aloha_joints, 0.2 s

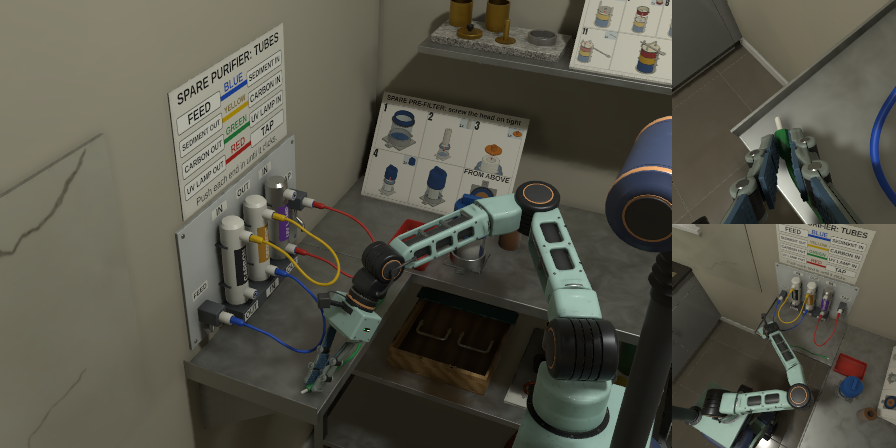R joints 68 78 88 122 103 -48 -11, 513 79 35, 29 48 -83, 88 -47 4, 14. Torso joints 323. Base. Camera -30 1148 1189, 36 -76 -54, -90 -43 0
[1.183, 1.369, 1.535, 2.123, 1.800, -0.838, -0.197, 0.10, 0.323, 0.000, 0.000, 0.000]

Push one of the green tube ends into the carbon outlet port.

[1.208, 1.264, 1.572, 2.201, 1.704, -0.794, -0.030, 0.00, 0.322, 0.000, 0.000, 0.000]
